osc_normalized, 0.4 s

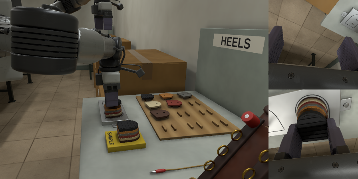R 332 -363 848, 0 0 -100, -31 -95 0, 45. L 446 -41 1083, 0 0 -100, 0 -100 0, 94. Base. Camera 63 -974 1091, 49 82 -30, 86 -51 0

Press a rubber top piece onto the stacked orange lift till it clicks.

[-0.013, 0.002, -0.005, -0.001, -0.005, 0.011, 0.25, 0.000, 0.000, 0.000, 0.000, 0.000, 0.000, -1.00, 0.000, 0.000, 0.000]
